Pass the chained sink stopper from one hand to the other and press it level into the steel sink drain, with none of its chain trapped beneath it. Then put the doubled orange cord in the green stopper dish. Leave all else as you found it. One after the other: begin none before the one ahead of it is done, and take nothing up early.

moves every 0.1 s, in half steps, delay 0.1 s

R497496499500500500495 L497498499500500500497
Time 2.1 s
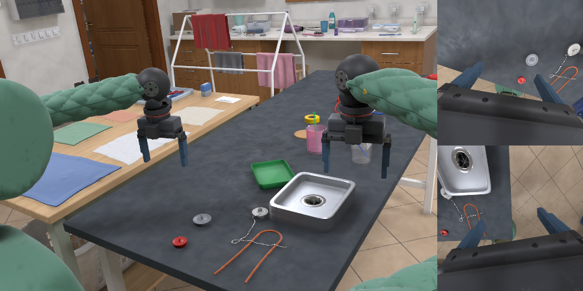C523 R568617453500600500590500457110e611579335 L455624507500600500591500458110e331586495

R496492506498504501500 L507500497503504497500
R494484516497510503489 L523504494507512490492
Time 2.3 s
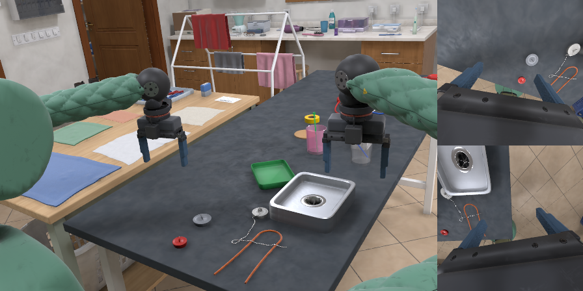C523 R567616454499600499590500456096e611578336 L457624507502600501590499456102e331586495

R489474529494516507500 L539506493509520487500
R487466539493522510491 L551510492512524483495
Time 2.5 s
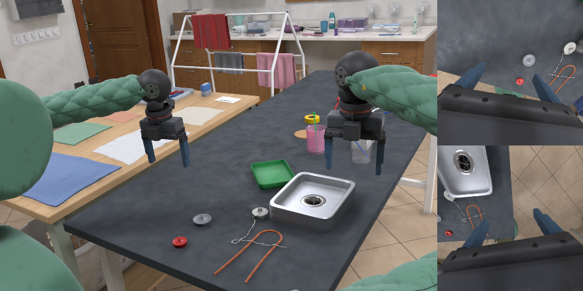C523 R566613458496600497586502450086e610577340 L462625506507600505586496448097e333588495

R487464543492524510500 L555510490515526480500
R486462546492526512490 L557508489517528479496
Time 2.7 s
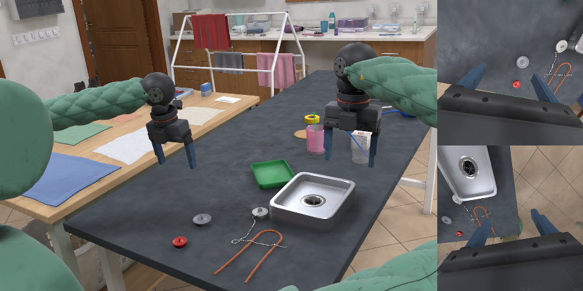C523 R566610461492600495582503443085e609576345 L467626506513599508581494442097e335590496

R486460546492526512500 L559508488515528480500e521522508
R487462543492526510490 L558508486515526480495e523518507
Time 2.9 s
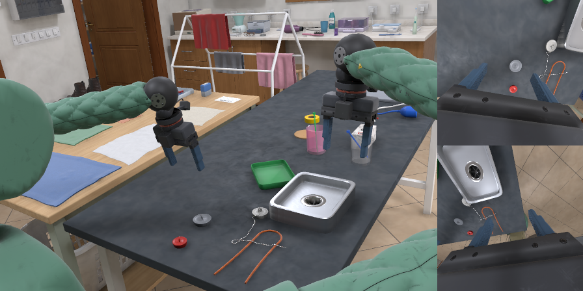C523 R565607466487599493576505435075e607574350 L473628505521597512574492433093e337591497

R486460546492526510500 L558508486514526478500
R486462546492526512491 L559510488514528478495
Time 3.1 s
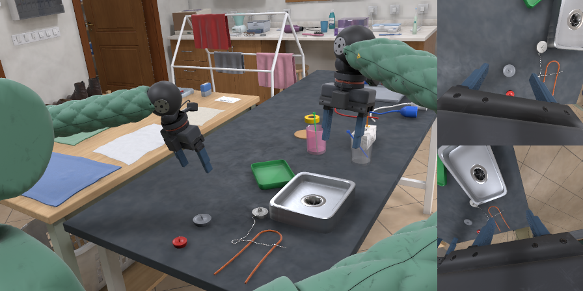C523 R563603472482598491569506428065e605572356 L480629503530594515567491426088e338593497

R486462546492526512500e475486560 L557510489515528480500
R486462546492526510490 L558508486517528479496
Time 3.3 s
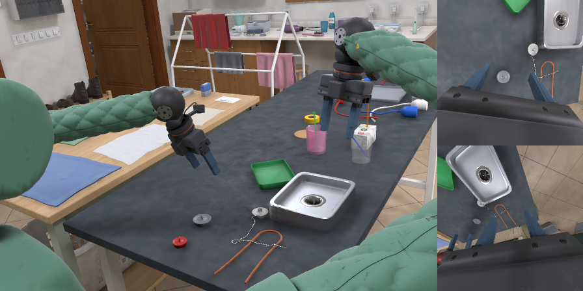C523 R562599477476597490561507421056e603571361 L486630503538591516557490419083e340596498

R486460546493524510500 L558506486515526480500
R486462546493524510490 L558506486515526480495e527532505
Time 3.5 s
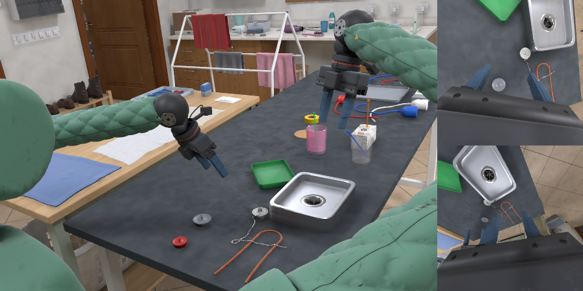C523 R560594483471595489552506415037e600569366 L495631501548586517546492412074e343599498

R486462546492526512500 L555508486514528478500e521532503
R486462546492526512491 L551508485514528478495
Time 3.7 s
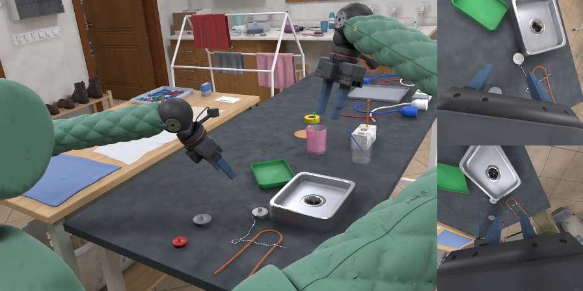C523 R560591487467594489545506411036e598567370 L499632500554582517539493408074e344601499

R487460548492526512500 L549508486515528480500
R485462549492526510490 L546512490515526480500
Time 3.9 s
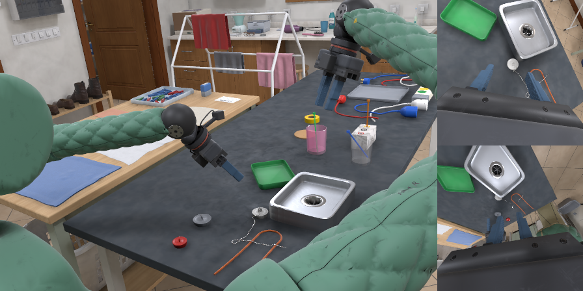C523 R558586494460591490533504406018e595565375 L506634498563576514526497403069e346605499

R487462548492526510500 L547524492512520483500
R486462546493524510495 L551542492508512490500
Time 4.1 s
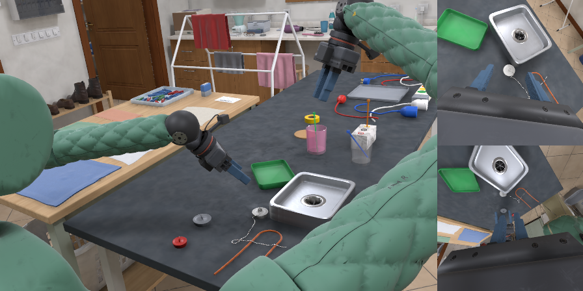C523 R557583498457590491526503404017e592564380 L510636498567573513520499402069e348609499

R489468538495522509500 L546552494504506494500
R491474528495516509500 L530550499e531534501
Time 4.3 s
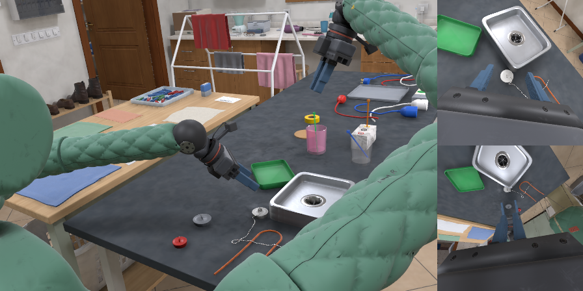C523 R556580503453588492518501402012e590563384 L516642498569571513517500402069e352613499

R492482517498510505500 L515534500
L502510499
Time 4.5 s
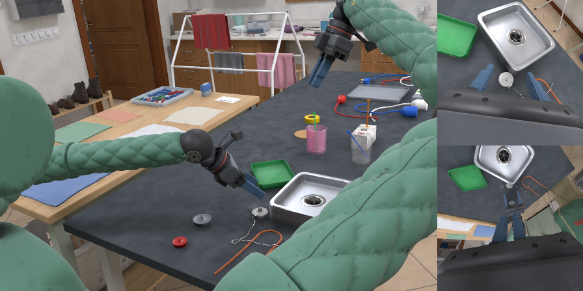C523 R556578505450587493514500401012e588563386 L518647498570571512517500402069e354615499

R497494499500502500500
R497496497
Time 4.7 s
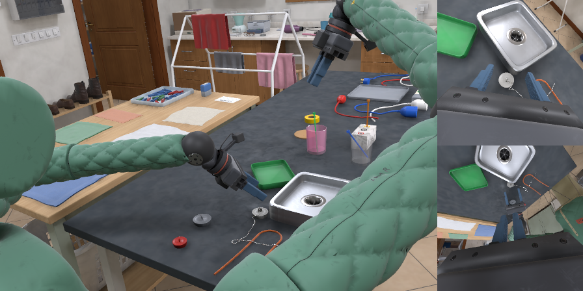C523 R556578505450587494513500401012e588563386 L518647498570571513517500402069e354615499

L499498498
hold
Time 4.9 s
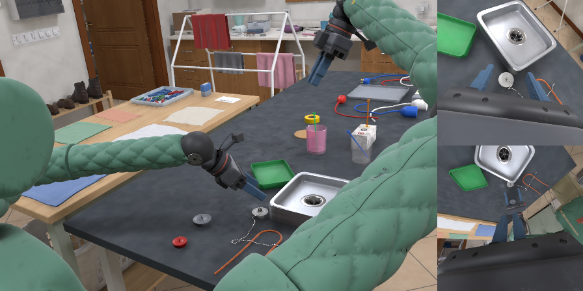C523 R556578505450586493513500401012e588563386 L518647498570571513517500402069e354615499

hold
R495496498 L497494499
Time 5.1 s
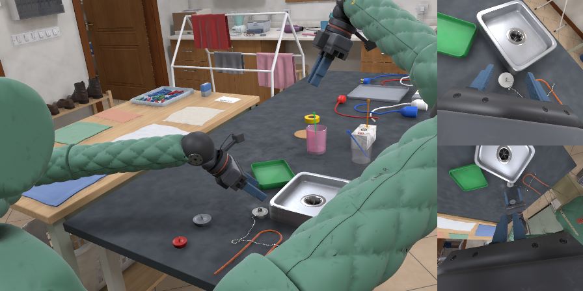C523 R556578505450586493513500401012e588563386 L518647498570571513517500402069e354616499

R495494498 L497494497
hold
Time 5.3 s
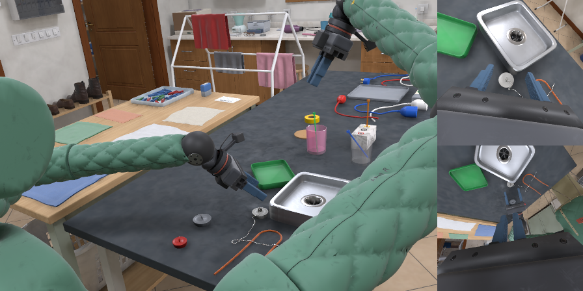C523 R555578505450586493513500401012e588563386 L518647498570571513517500402069e354615499

hold
hold
L499518498
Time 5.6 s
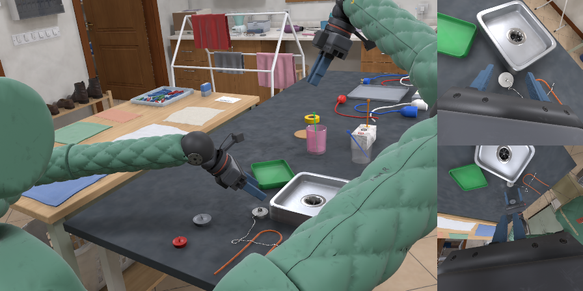C523 R555578505450586493513500401012e588563386 L518647498570571513517500402069e354615499

L499538498
L499548498
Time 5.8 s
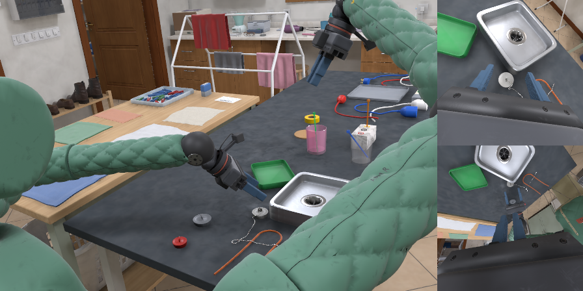C523 R555578505450586493513500401012e588563386 L518651498570571512517500402069e354618499

L498546501
L497536499
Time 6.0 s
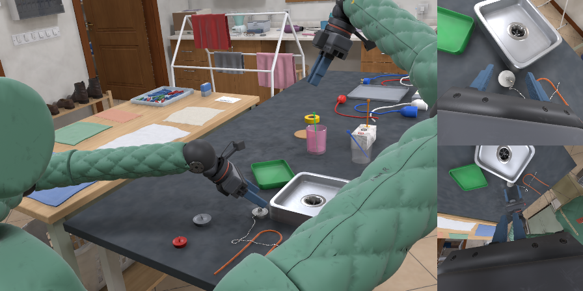C523 R555578505450586493513500401012e588563386 L518655498570571512517500402069e354621499

L497530499e504516498
L497526499
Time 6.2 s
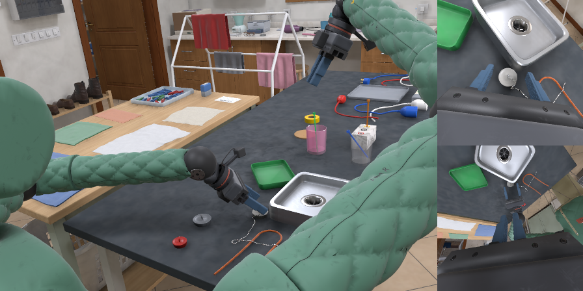C523 R555578505450586493513500401012e588563386 L518659498570571512517500402069e354623498

L497524499
L499514498
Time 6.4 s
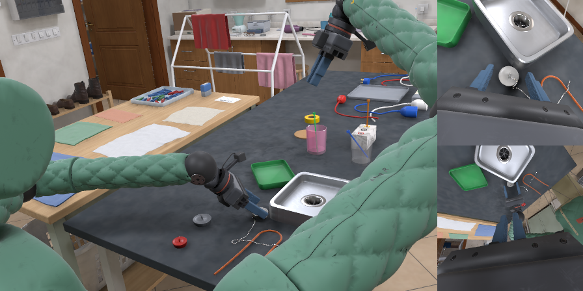C523 R555578505450586493513500401012e588563386 L518662498570571512517500402069e354624498

hold
hold
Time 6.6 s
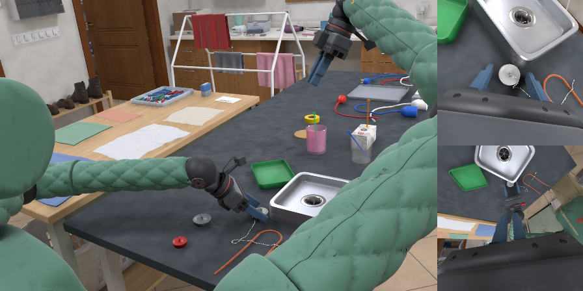C523 R555578505450586493513500401012e588563386 L518664498570571513517500402069e354624498

hold
L497498499
hold
L496498500
hold
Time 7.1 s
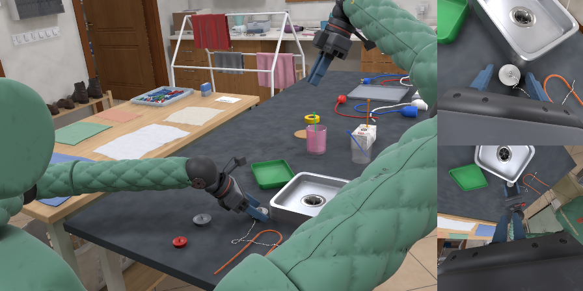C523 R555578505450586493513500401012e588563386 L518664498570571513517500402069e354624498

hold
hold
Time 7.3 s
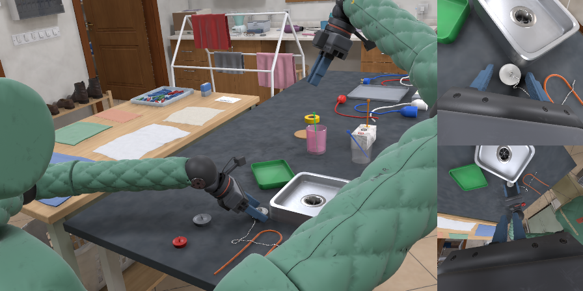C523 R555578505450586493513500401012e588563386 L518664498570571512517500402069e353624498

L499496498500500500492
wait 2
L499498498500500500492
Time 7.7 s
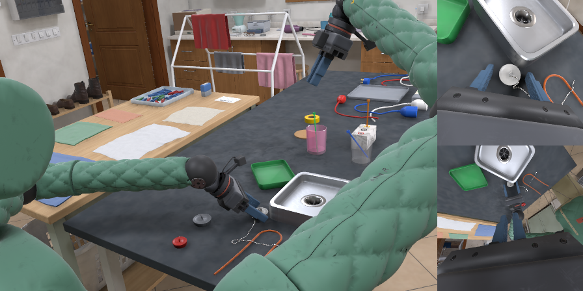C523 R555578505450586493513500401012e588563386 L518664498570571512517500402061e354624498

hold
L499498498500500500492
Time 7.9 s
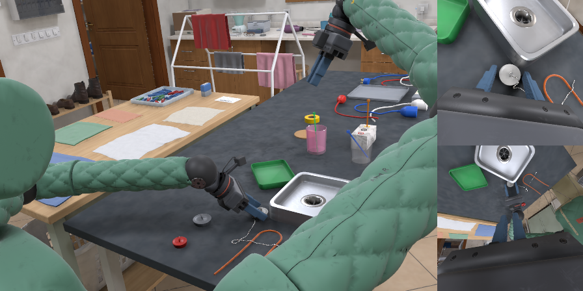C523 R555578505450586493513500401012e588563386 L518664498570571512517500402055e354624498

hold
L497496499500500500492
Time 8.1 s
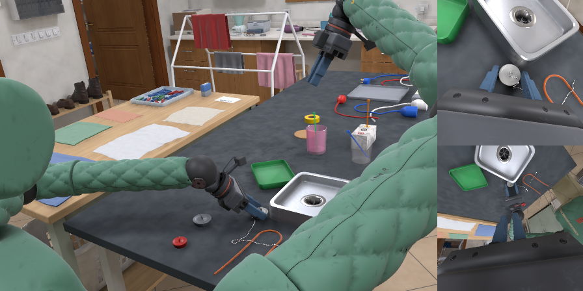C523 R555578505450586493513500401012e588563386 L518664498570571512517500402047e354624498

hold
R495496498 L497492499500500500492
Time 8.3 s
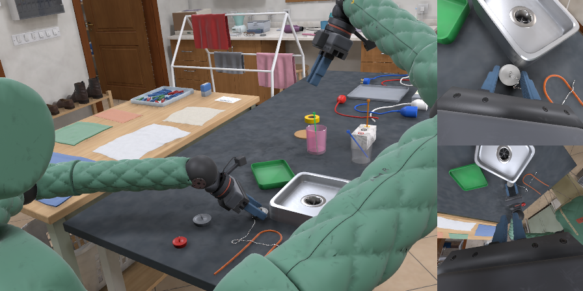C523 R555578505450586493513500401012e588563386 L518664498569571512517500402044e354624498

R489498496 L495470498
R480498496e489500518 L492444497500500500492
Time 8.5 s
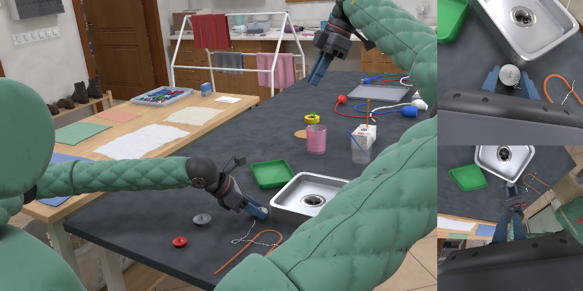C523 R555578505450586493513500401012e588563386 L518663498569571512517500402043e353623498

R471498496 L490422498
R464498494 L490410498500502500500
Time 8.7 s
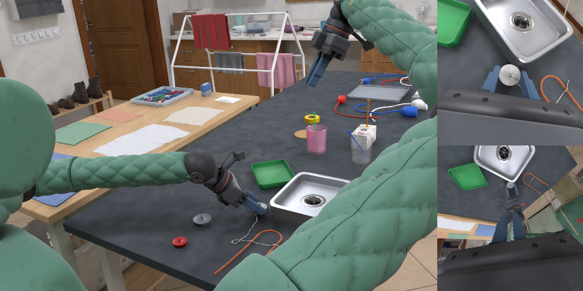C523 R553578505450586493513500401012e588562385 L517656498569571512518500402043e353619499

R457502493 L500402500500506500500e510454507
R452504496 L512396503500512500500e523448507
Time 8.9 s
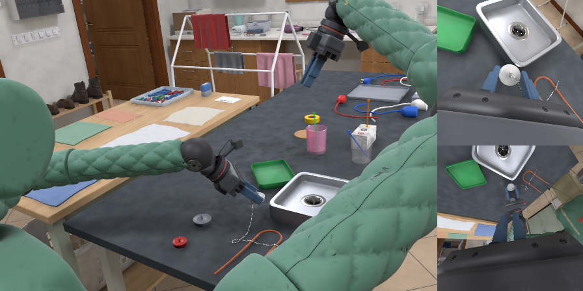C523 R549578504450587493513500401012e588563385 L516646498569571512517500401043e353614500

R454504495 L520392504500516500500e529454506
R455504494 L520390506500516500500e531458505
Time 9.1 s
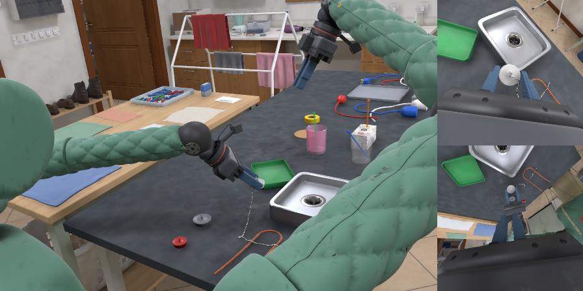C523 R544579504450587493513500401012e588562385 L518635499570571508511500401043e355608500

R460506494e491512518 L522392505499516498500e537460505
R464506494 L523390507499516498500
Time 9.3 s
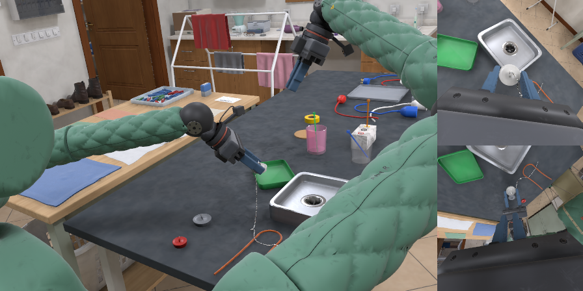C523 R539580504450587493513500401012e588563385 L521624500570571504506500400043e358602501

R467506495 L523392507502516499500
R469510495 L520394506502514499500
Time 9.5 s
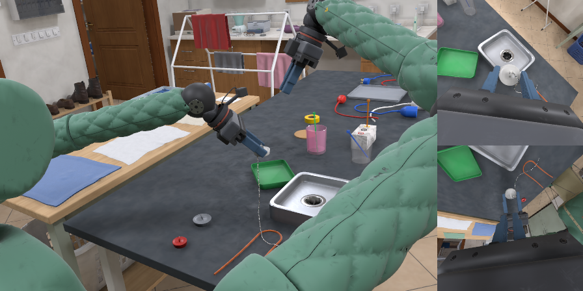C523 R536581503450587494513500401012e588563385 L523612501571571499499500400043e362598501

R471512494 L517412503500512500500e542472500
R473512495 L512434503500508500500e535476499
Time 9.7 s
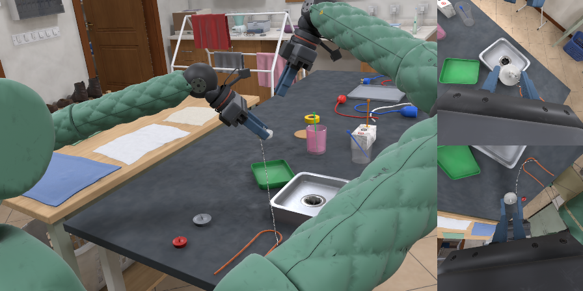C523 R533583503450587493513500401012e588563386 L526601501571571496494500400043e366594501

R476508496 L506462499
R482506495 L500488500500502500500
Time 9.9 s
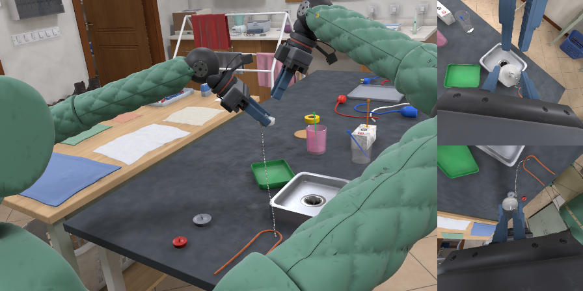C523 R530585502450587493513500401012e588564386 L527595501570571494491500400043e367591501

R488500497
hold
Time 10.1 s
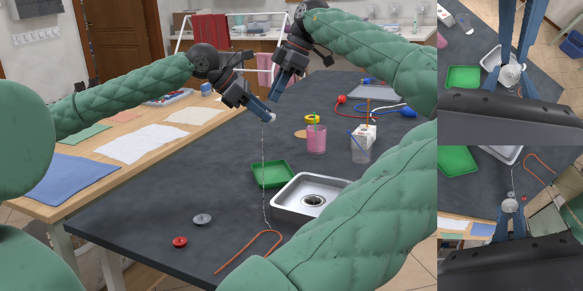C523 R529585502450587493513500401012e588564386 L527595502570571493491500400043e368591501

hold
hold
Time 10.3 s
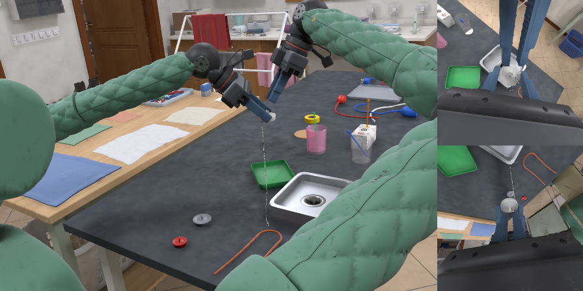C523 R529585502450586493513500401012e588564386 L527595502570571493491500400043e368591501

hold
hold
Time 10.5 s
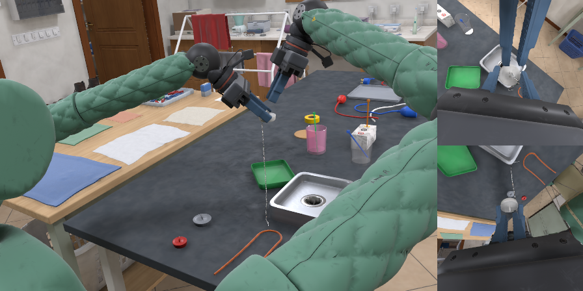C523 R529585502450586493513500401012e588564386 L527595502570571493491500400043e368591501

hold
hold
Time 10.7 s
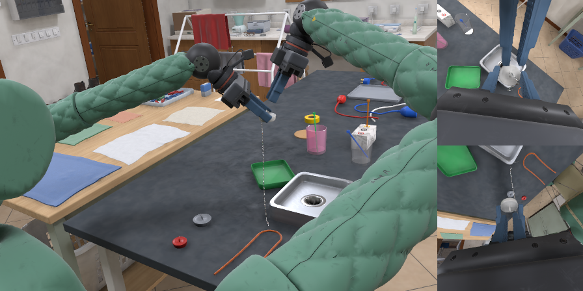C523 R529585502450586493513500401012e588564386 L527595502570571493491500400043e368591501

hold
hold
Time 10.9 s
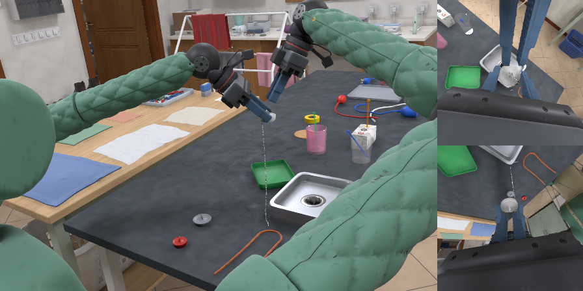C523 R529585502450586493513500401012e588564386 L527595502570571493491500400043e368591501

hold
hold
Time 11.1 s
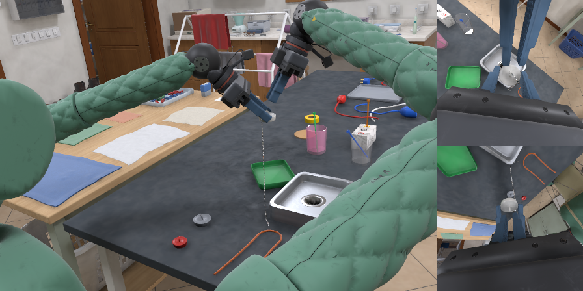C523 R529585502450586493513500401012e588564386 L527595502570571493491500400043e368591501

hold
hold
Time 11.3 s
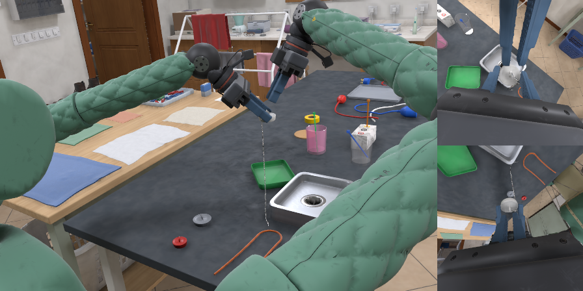C523 R529585502450586493513500401012e588564386 L527595502570571493491500400043e368591501

hold
hold
